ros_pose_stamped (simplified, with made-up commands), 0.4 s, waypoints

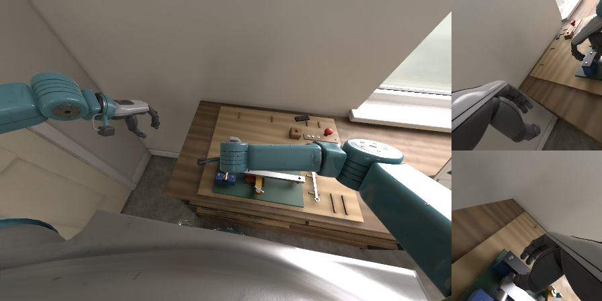R 415 40 85, 1 1 -100, 100 1 1, 31, tips 15 23 124, 24 70 126, 6 70 126. L 411 320 199, 0 0 -100, -94 34 0, 33, tips 15 -23 124, 23 -70 126, 7 -71 126. Base. Camera 130 11 588, 53 9 -85, 17 -99 0
right_pose: {position: {x: 0.4150, y: 0.0404, z: 0.0846}, orientation: {x: -0.704, y: -0.710, z: -0.006, w: 0.001}}
right_gripper: {position: 0.0312}
right_thumb: {thumb_x: 0.0148, thumb_y: 0.0234, thumb_z: 0.1240}
right_index: {index_x: 0.0243, index_y: 0.0696, index_z: 0.1256}
right_middle: {middle_x: 0.0059, middle_y: 0.0696, middle_z: 0.1258}
left_pose: {position: {x: 0.4110, y: 0.3204, z: 0.1994}, orientation: {x: -0.575, y: 0.818, z: -0.001, w: 0.001}}
left_gripper: {position: 0.0333}
left_thumb: {thumb_x: 0.0151, thumb_y: -0.0226, thumb_z: 0.1244}
left_index: {index_x: 0.0235, index_y: -0.0704, index_z: 0.1257}
left_middle: {middle_x: 0.0067, middle_y: -0.0713, middle_z: 0.1257}
base: {forward: 0.0000, left: 0.0000, turn_left: 0.000}

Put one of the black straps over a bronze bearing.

right_pose: {position: {x: 0.4144, y: 0.0403, z: 0.0878}, orientation: {x: -0.704, y: -0.710, z: -0.006, w: 0.001}}
right_gripper: {position: 0.0377}
right_thumb: {thumb_x: 0.0158, thumb_y: 0.0179, thumb_z: 0.1253}
right_index: {index_x: 0.0243, index_y: 0.0700, index_z: 0.1256}
right_middle: {middle_x: 0.0059, middle_y: 0.0701, middle_z: 0.1258}
left_pose: {position: {x: 0.4111, y: 0.3206, z: 0.1992}, orientation: {x: -0.575, y: 0.818, z: -0.001, w: 0.001}}
left_gripper: {position: 0.0331}
left_thumb: {thumb_x: 0.0150, thumb_y: -0.0223, thumb_z: 0.1244}
left_index: {index_x: 0.0234, index_y: -0.0704, index_z: 0.1257}
left_middle: {middle_x: 0.0066, middle_y: -0.0715, middle_z: 0.1257}
base: {forward: -0.0001, left: 0.0002, turn_left: 0.000}
